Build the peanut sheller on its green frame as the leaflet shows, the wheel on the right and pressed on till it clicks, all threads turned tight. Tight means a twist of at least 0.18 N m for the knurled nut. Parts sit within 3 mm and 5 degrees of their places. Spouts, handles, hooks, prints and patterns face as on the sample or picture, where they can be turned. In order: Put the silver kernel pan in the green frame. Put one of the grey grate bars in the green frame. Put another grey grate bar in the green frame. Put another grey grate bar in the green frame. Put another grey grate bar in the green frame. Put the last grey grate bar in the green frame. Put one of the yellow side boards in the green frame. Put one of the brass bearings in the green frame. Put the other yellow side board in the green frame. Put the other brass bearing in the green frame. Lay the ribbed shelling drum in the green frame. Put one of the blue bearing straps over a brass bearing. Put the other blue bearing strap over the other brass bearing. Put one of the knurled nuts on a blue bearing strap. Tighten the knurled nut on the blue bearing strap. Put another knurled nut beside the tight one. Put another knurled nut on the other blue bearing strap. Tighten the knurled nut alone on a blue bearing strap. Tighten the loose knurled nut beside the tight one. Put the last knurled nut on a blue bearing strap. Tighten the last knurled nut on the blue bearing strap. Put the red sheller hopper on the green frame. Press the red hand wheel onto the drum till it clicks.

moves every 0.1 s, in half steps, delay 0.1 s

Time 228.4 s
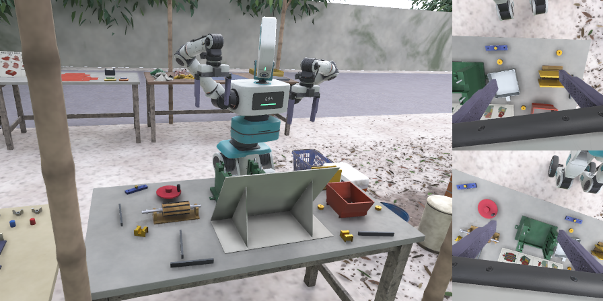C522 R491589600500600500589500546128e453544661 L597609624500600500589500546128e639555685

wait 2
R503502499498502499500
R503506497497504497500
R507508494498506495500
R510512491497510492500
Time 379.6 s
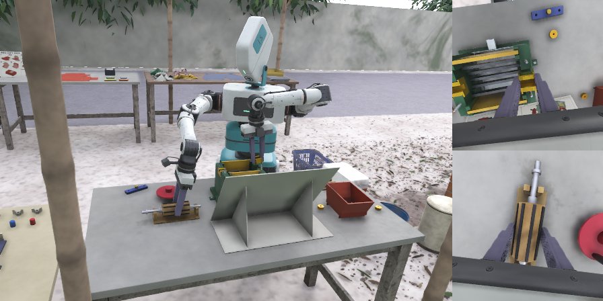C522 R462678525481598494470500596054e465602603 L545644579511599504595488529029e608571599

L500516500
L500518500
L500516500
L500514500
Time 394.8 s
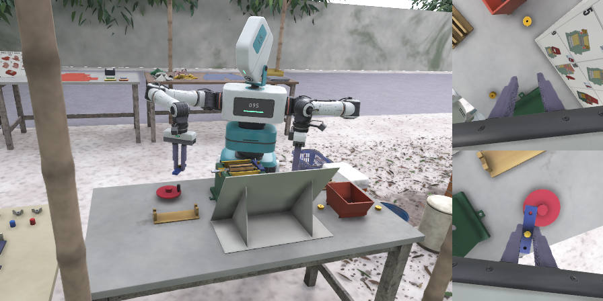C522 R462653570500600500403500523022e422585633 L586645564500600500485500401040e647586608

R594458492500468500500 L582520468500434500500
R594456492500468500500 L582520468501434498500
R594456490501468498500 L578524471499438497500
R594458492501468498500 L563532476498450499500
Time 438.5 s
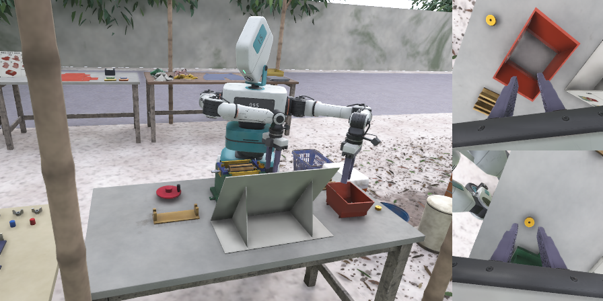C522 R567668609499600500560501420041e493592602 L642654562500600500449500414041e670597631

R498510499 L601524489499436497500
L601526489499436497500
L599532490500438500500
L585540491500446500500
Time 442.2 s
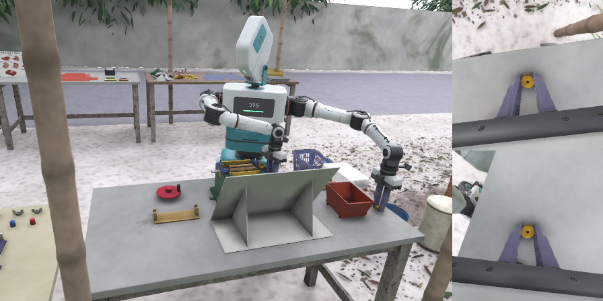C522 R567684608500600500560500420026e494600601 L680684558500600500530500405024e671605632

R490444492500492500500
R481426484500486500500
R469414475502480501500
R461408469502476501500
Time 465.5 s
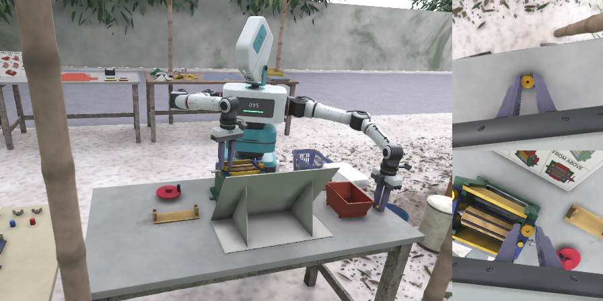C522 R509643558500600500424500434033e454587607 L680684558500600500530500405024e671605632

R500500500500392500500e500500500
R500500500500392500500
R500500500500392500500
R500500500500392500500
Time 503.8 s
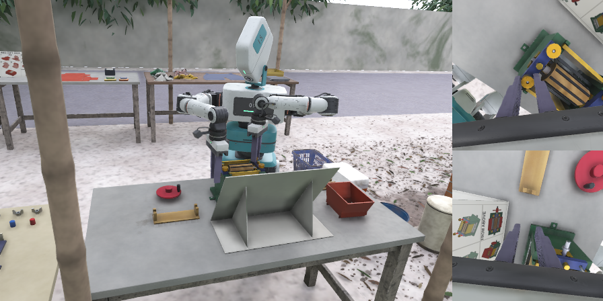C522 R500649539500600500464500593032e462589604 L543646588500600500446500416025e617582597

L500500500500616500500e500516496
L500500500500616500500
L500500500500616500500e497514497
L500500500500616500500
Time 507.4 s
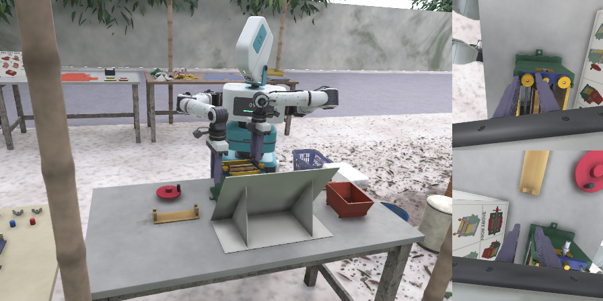C522 R500649539500600500464500593032e462589604 L543644588500600500558500419032e617572600

L500500500500384500500e496474511
L500500500500382500500
L500500500500382500500e494470515
L500500500500384500500
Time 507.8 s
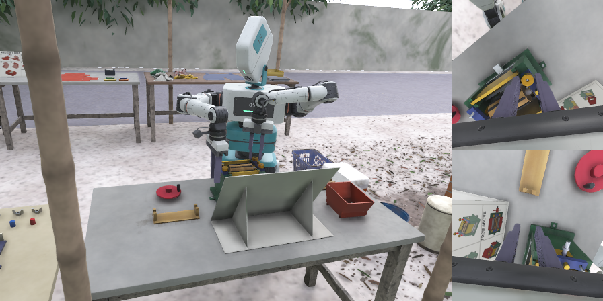C522 R500649539500600500464500593032e462589604 L543644588500600500600499495032e616567602

L500498500500384500500
L500500500499384502500e493468519
L500502500499388502500
L500508500500412500500
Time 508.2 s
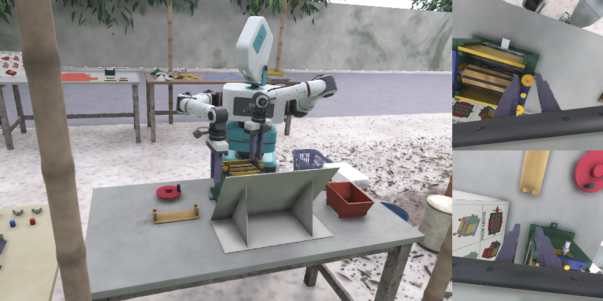C522 R500649539500600500464500593032e462589604 L543644588500600500566500575032e614560606

L500516500500440500468
L500512500500468500500
hold
hold
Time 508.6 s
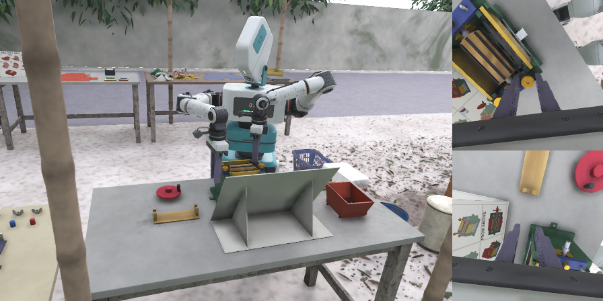C522 R500649539500600500464500593032e462589604 L543646588500600500522500598032e612557607

hold
hold
L500500500500508500500e499496502
L500500500500550500500e504508495
L500500500500594500500
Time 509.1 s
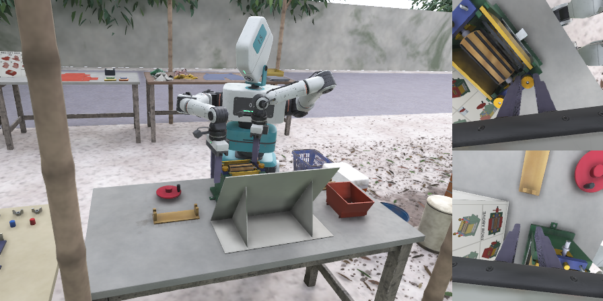C522 R500649539500600500464500593032e462589604 L543646588500600500524500597024e612557607

L500500500500612500500
L500500500500614500500e511528483
L500500500500614500500
L500500500500616500500e508528486
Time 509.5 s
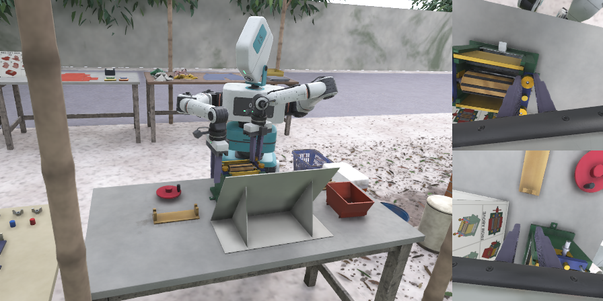C522 R500649539500600500464500593032e462589604 L543646588500600500586500551024e614563604

L500500500500616500500
L500500500500616500500e506526490
L500500500500616500500
L500500500500614500500e504524491
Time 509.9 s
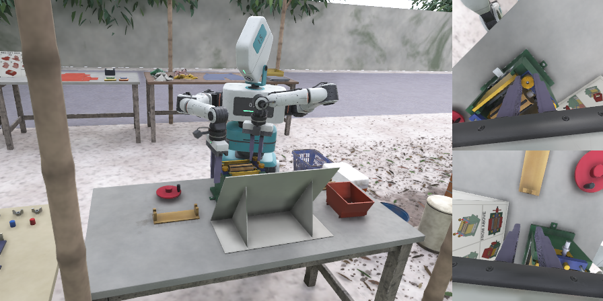C522 R499649539500600500464500593032e462589604 L543646588500600500594500465024e616570601

L500500500500614500500
L500500500500616500500e499522491
L500500500500616500500
L500500500500616500500
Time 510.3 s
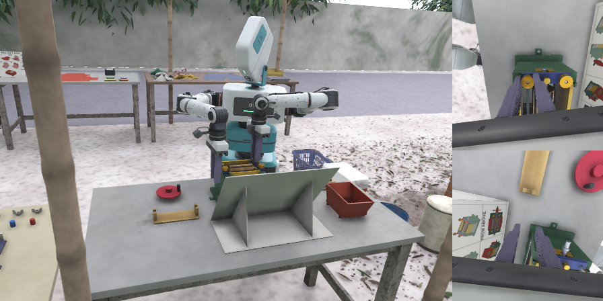C522 R500649539500600500464500593032e462589604 L543646588500600500532500405024e617575599

L500500500500616500500e500520494
L500500500501614498500
L500500500501614498500e498516495
L500500500500616500500
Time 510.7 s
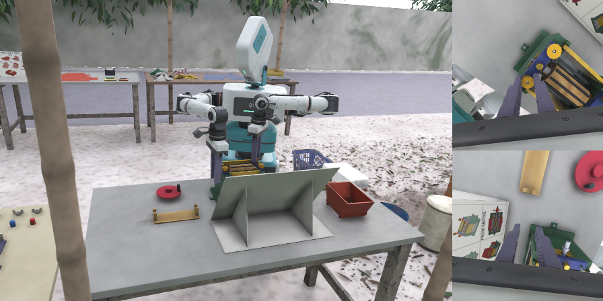C522 R500649539500600500464500593032e462589604 L543646588500600500447500415024e617580597

L500500500500616500500e500516496
L500500500500616500500
L500500500500616500500
L500500500500616500500e497514497
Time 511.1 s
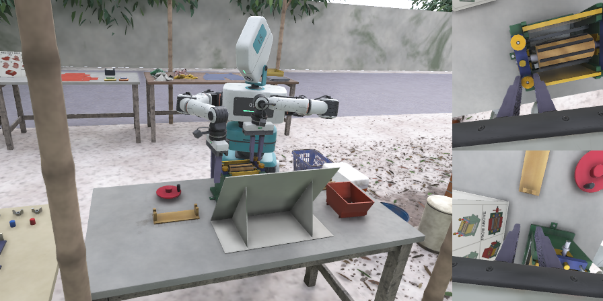C522 R500649539500600500464500593032e462589604 L543646588500600500401500488024e618584596

L500500500500616500500
L500500500500616500500
L500500500500614500500e499512497
L500500500500608500500
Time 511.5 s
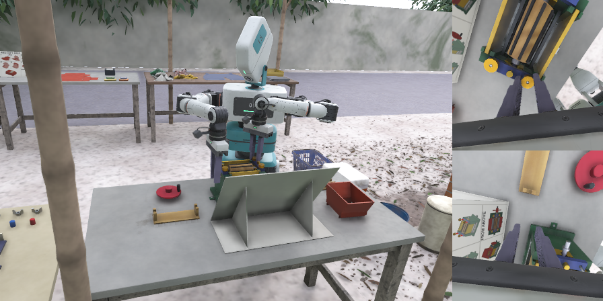C522 R500649539500600500464500593032e462589604 L543646588500600500428500570024e617588595

L500500500500568500500
L500500500500526500500
hold
hold
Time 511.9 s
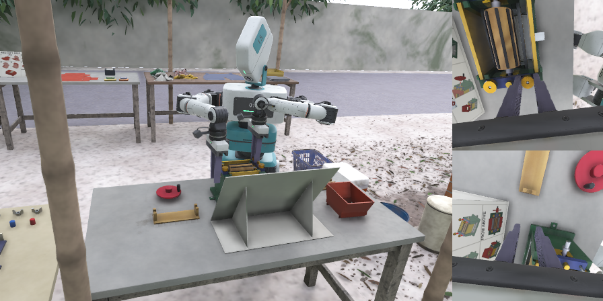C522 R500649539500600500464500593032e462589604 L543646588500600500469500595024e617590595

hold
hold
L502502501
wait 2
L502502501500504500510
L502502501500504500508
hold
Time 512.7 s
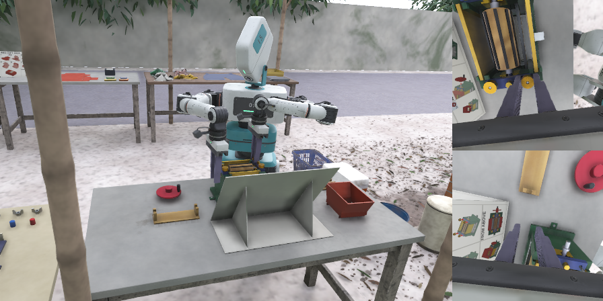C522 R500649539500600500464500593032e462589604 L543646588500600500471500596024e617590595

hold
hold
hold
R500494500 L498490499
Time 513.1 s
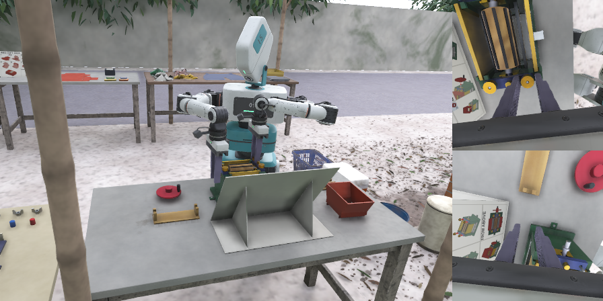C522 R500649539500600500464500593032e462589604 L543647588500600500472500596032e617590595

R500484500 L500476500
R500472500 L500462500500498500500
R500462500 L499452502500496500500e498470506
R500462500 L500456500500482500500e495466507
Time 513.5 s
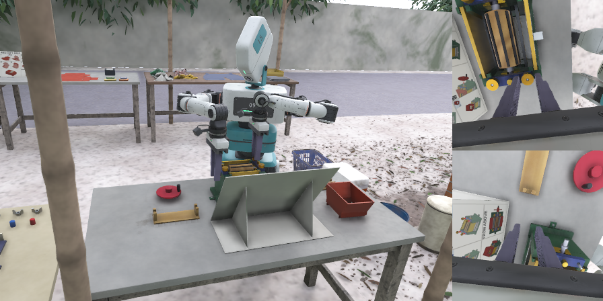C522 R500646539500600500464500593032e463588604 L543642588500600500472500596032e617588595

R500472500 L500476500500460500500
R500484500 L500492500500444500500
R500494500 L500498500500438500500
L500500500500436500500
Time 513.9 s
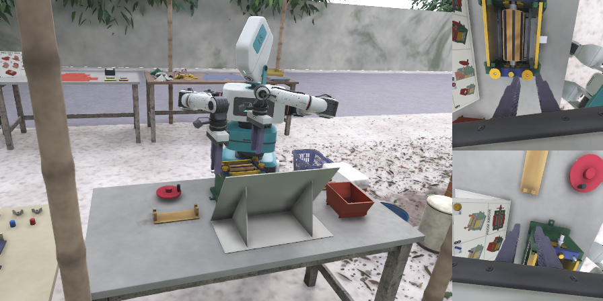C522 R499639539500600500464500593032e464585605 L543636588500600500447500585032e616583596

L500502500500434500500e500484504
L500502500500434500500
R500500500 L500500500500434500500
L500500500500434500500
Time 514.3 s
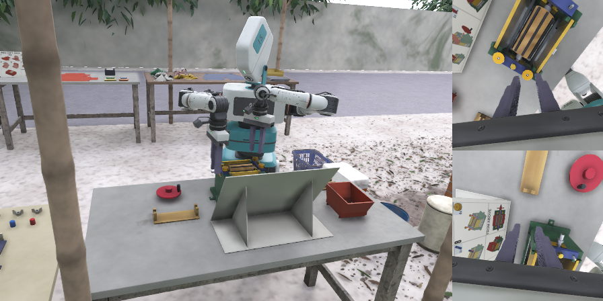C522 R500639539500600500464500593032e464585605 L543636588500600500413500548032e617580597

L500502500500434500500
L500502500500434500500e500486504
L500500500500434500500
L500500500500436500500
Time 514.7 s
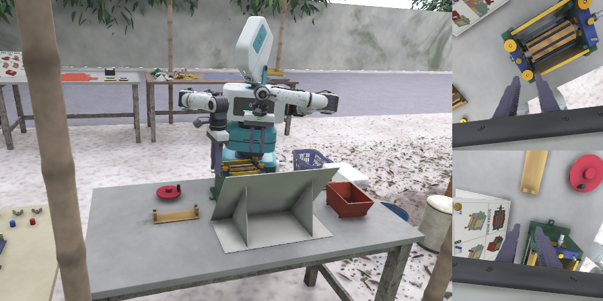C522 R500639539500600500464500593032e464585605 L543636588500600500400500499032e617578598

L500502500500436500500e500486504
L500502500500434500500
L500500500500434500500
L500500500500434500500
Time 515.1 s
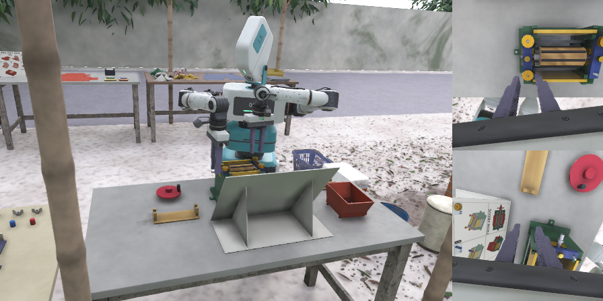C522 R500639539500600500464500593032e464585605 L543636588500600500413500451032e617575599

L501502498500434500500e500484506
L500502500500436500500
L499500502500436500500
L500500500500438500500
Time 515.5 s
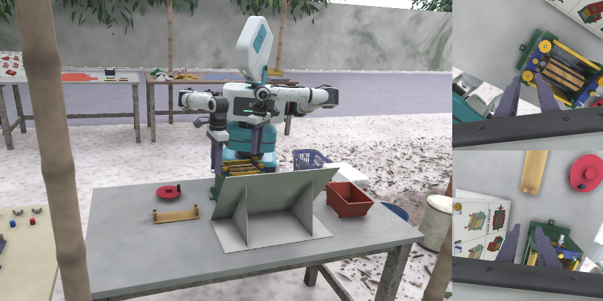C522 R500639539500600500464500593032e464585605 L543637588500600500448500415032e617572600

L500502500500446500500e499484508
L500502500500458500500
L500498500500472500500
L500500500500484500500
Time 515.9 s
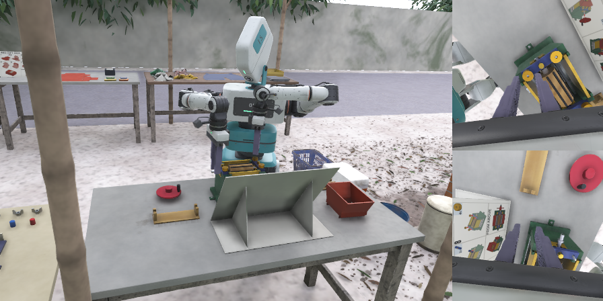C522 R499639539500600500464500593032e464585605 L543637588500600500486500401032e617569601

hold
L500500500
hold
hold
B498500496
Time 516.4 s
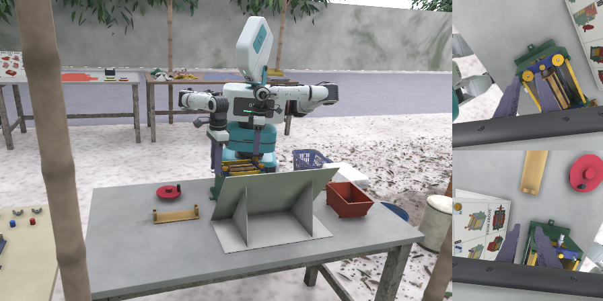C522 R500639539500600500464500593032e464585605 L543637588500600500493500400032e617569601

B490500487
B480500473
L499498504500500500500 B470501460
R497498503 L497498503 B462502448
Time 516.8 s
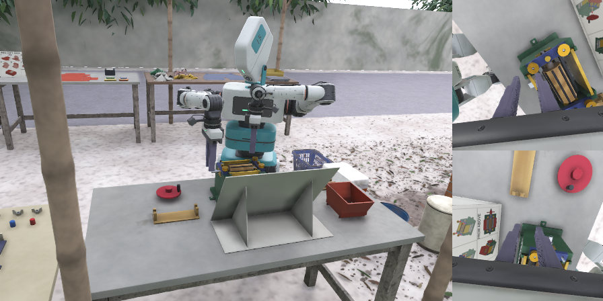C522 R492639548500600500470500595032e462585612 L538637594500600500487500401032e614569602

B455503439
R499498504 B450503433
B448503430
R500498500500502500500 B448503429
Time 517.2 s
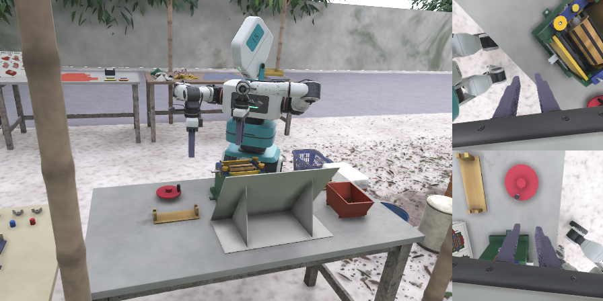C522 R469639582500600500488500599032e452585648 L523637618500600500469500405032e600569610

L500500500 B449503431
B453503437
B460503445
B467502455
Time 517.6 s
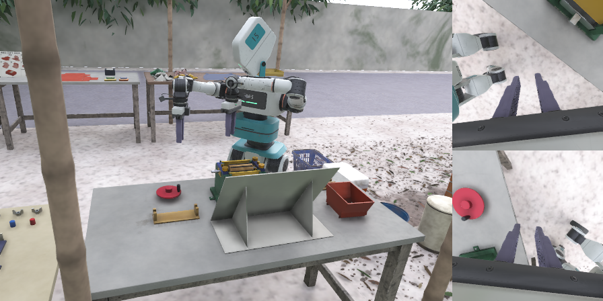C522 R452639621500600499510501599032e450585691 L513637646500600500450500414032e586569623

B476501467
R501502498 L501502498 B486500480
R501502496 L501502496 B497500492
R502502494502498501500 B507500496
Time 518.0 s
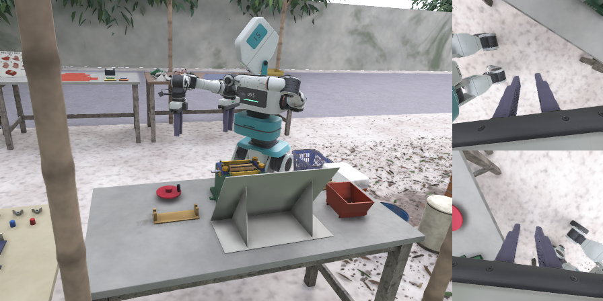C522 R448639639500600499519501598032e452585712 L511637658500600499442500418032e580569630

B516500492
B526499484
L498500499 B535499477
R496504500 B543499472
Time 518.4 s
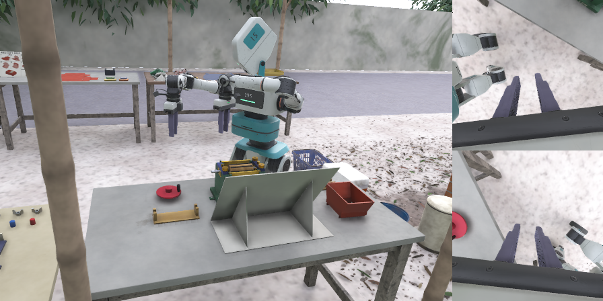C522 R440639635499600500521500598032e448585709 L503637652500600500439500421032e574569624

B549499468
B555498464
L497500501 B560498460
B564497458
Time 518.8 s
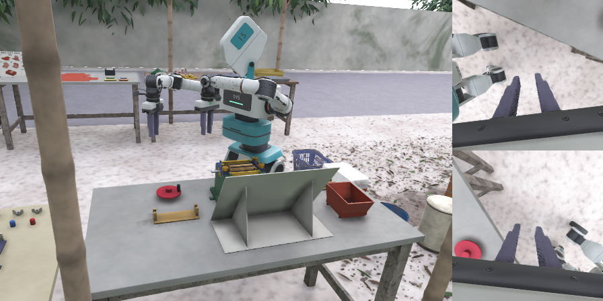C522 R415639631499600500532500595032e432585704 L480637641500600500431500427032e549569606

B566497457
R499500502 B566497457
B565498458
B562498459
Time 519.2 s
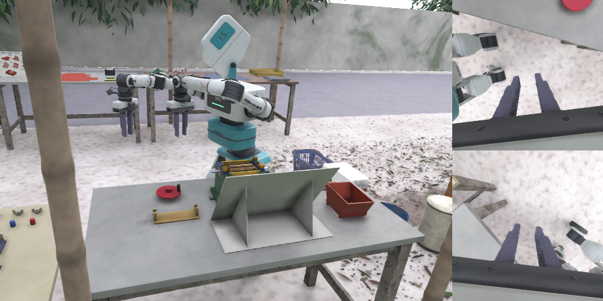C522 R383639629500600500544500590032e410585699 L448637630500600500422500437032e513569587

B559498461
B554498465
B547498469
B540499474
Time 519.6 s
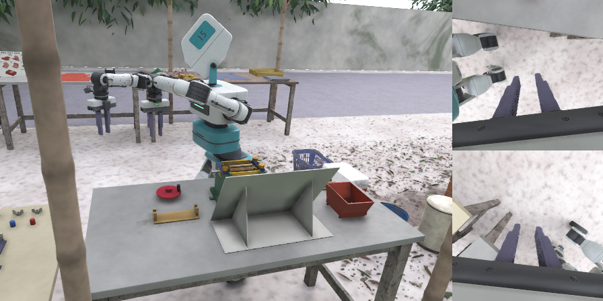C522 R355639630500600500554500584032e389585697 L420637624500600500415500447032e478569573

B532499479
R503498499 L503500499 B523500485
R503498499 B513500492
hold
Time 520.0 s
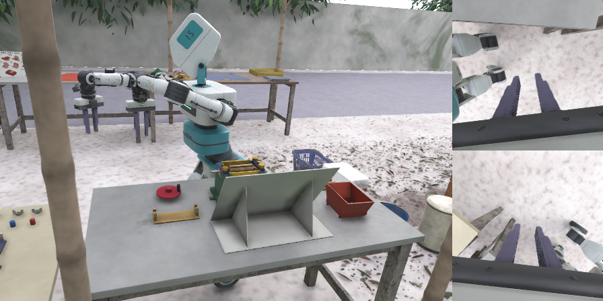C522 R341639632500600500559500581032e378585697 L406637622500600500412500452032e458569567

R503498499 B499500505
B499500513
B500500520
B501500527
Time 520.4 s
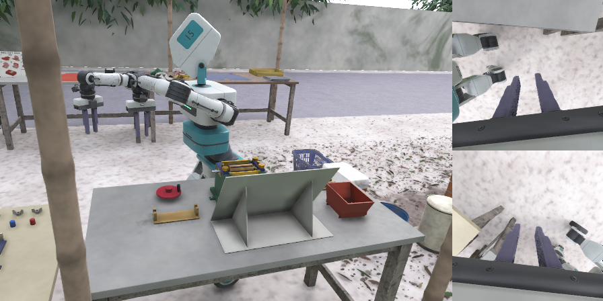C522 R343639628500600500557500582032e377585695 L407637620500600500414500450032e459569566

R501500498 L501500498 B501500535
B500500542
B500500548
B500500554
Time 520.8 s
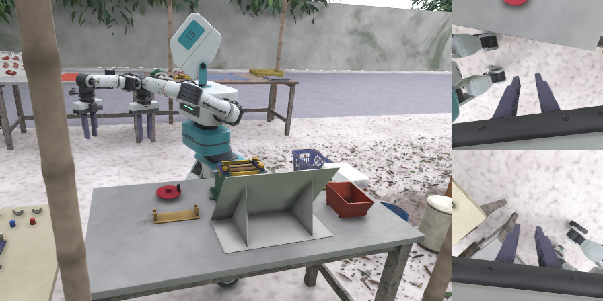C522 R349639611500600500547500588032e376585682 L414637611500600500420500440032e470569563

B500500559
R501500498 B500500564
B500500569
B500500573
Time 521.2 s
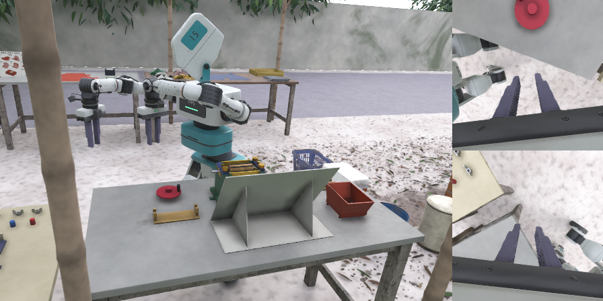C522 R363639586500600500530500596032e376585662 L427637598500600500433500426032e491569562

B500500576
B500500578
L503500499 B500500580
B500500581
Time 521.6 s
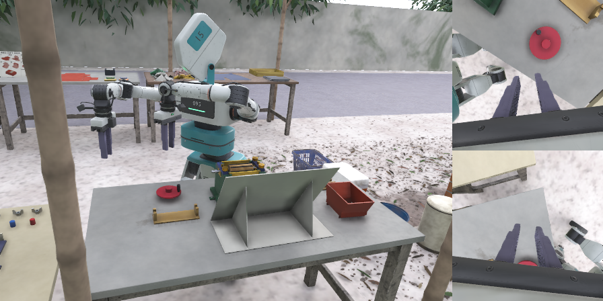C522 R388639558500600500506500600032e382585635 L448637585500600500453500412032e517569565

L500500500 B500500581
B500500580
B500500579
B500500577
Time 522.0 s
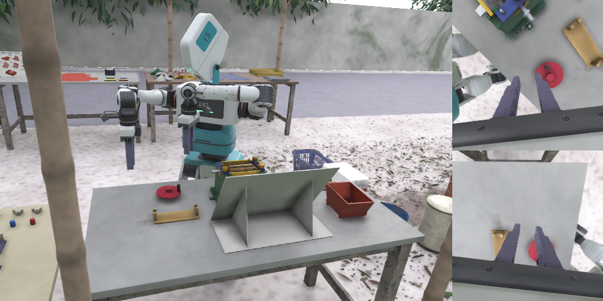C522 R420639537499600500481500598032e396585610 L471637577500600500476500403032e544569576

B500500575
B500500571
B500500567
B500500563
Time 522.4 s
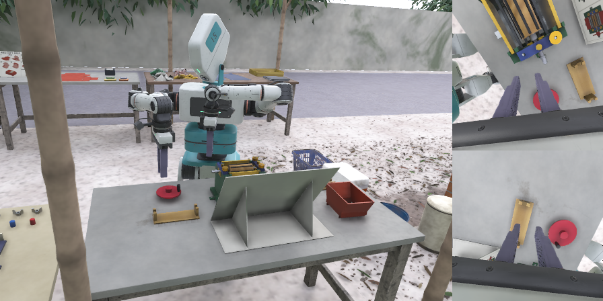C522 R454639525499600500459500591032e413585590 L494637576500600500499500400032e565569591

B500500558
B500500552
R498500499 B500500545
B500500539
